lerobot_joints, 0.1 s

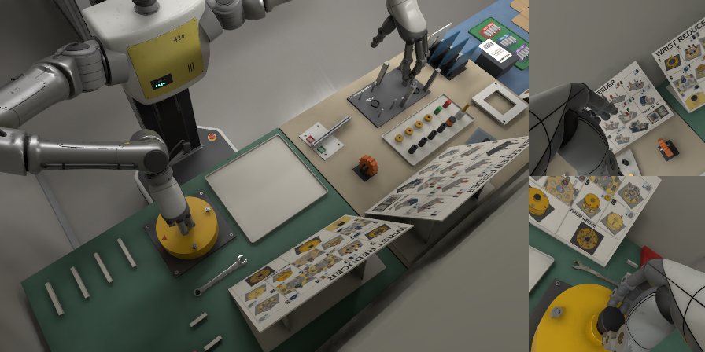R joints 112 72 -106 126 -113 66 -85, 533 -217 120, 0 -1 -100, 98 -21 0, 30, tips 15 26 134, 26 73 136, 7 73 135, -11 46 60. L joints 80 83 -34 110 88 -98 45, 591 381 405, 0 0 -100, -100 0 0, 104, tips 9 10 133, 25 -112 135, 7 -113 135, -11 -113 131. Torso joints 645. Base. Camera 915 -279 1025, -35 31 -88, 60 80 4
{"right_j1.pos": 111.6, "right_j2.pos": 72.0, "right_j3.pos": -106.3, "right_j4.pos": 125.5, "right_j5.pos": -112.6, "right_j6.pos": 66.5, "right_j7.pos": -85.1, "right_grip.pos": 29, "right_thumb_x.pos": 14.6, "right_thumb_y.pos": 26.4, "right_thumb_z.pos": 133.9, "right_index_x.pos": 26.3, "right_index_y.pos": 72.8, "right_index_z.pos": 135.6, "right_middle_x.pos": 6.8, "right_middle_y.pos": 73.3, "right_middle_z.pos": 134.8, "right_ring_x.pos": -10.8, "right_ring_y.pos": 46.3, "right_ring_z.pos": 59.9, "left_j1.pos": 79.8, "left_j2.pos": 83.2, "left_j3.pos": -33.8, "left_j4.pos": 109.7, "left_j5.pos": 87.7, "left_j6.pos": -97.6, "left_j7.pos": 45.5, "left_grip.pos": 100, "left_thumb_x.pos": 8.8, "left_thumb_y.pos": 9.9, "left_thumb_z.pos": 133.1, "left_index_x.pos": 24.9, "left_index_y.pos": -112.5, "left_index_z.pos": 134.8, "left_middle_x.pos": 6.5, "left_middle_y.pos": -112.6, "left_middle_z.pos": 135.3, "left_ring_x.pos": -11.3, "left_ring_y.pos": -113.2, "left_ring_z.pos": 131.3, "t1.pos": 645.4, "forward.pos": 0.0, "left.pos": 0.0, "turn_left.pos": 0.0}

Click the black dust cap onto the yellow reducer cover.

{"right_j1.pos": 111.2, "right_j2.pos": 71.7, "right_j3.pos": -106.3, "right_j4.pos": 125.6, "right_j5.pos": -113.2, "right_j6.pos": 66.5, "right_j7.pos": -84.6, "right_grip.pos": 15, "right_thumb_x.pos": 16.6, "right_thumb_y.pos": 56.5, "right_thumb_z.pos": 123.9, "right_index_x.pos": 23.0, "right_index_y.pos": 55.9, "right_index_z.pos": 130.6, "right_middle_x.pos": 6.4, "right_middle_y.pos": 60.4, "right_middle_z.pos": 129.9, "right_ring_x.pos": -10.8, "right_ring_y.pos": 46.3, "right_ring_z.pos": 59.8, "left_j1.pos": 79.8, "left_j2.pos": 83.2, "left_j3.pos": -33.8, "left_j4.pos": 109.6, "left_j5.pos": 87.7, "left_j6.pos": -97.6, "left_j7.pos": 45.5, "left_grip.pos": 100, "left_thumb_x.pos": 8.8, "left_thumb_y.pos": 9.9, "left_thumb_z.pos": 133.1, "left_index_x.pos": 24.9, "left_index_y.pos": -112.5, "left_index_z.pos": 134.8, "left_middle_x.pos": 6.5, "left_middle_y.pos": -112.6, "left_middle_z.pos": 135.3, "left_ring_x.pos": -11.3, "left_ring_y.pos": -113.2, "left_ring_z.pos": 131.3, "t1.pos": 645.4, "forward.pos": 0.0, "left.pos": 0.0, "turn_left.pos": 0.0}
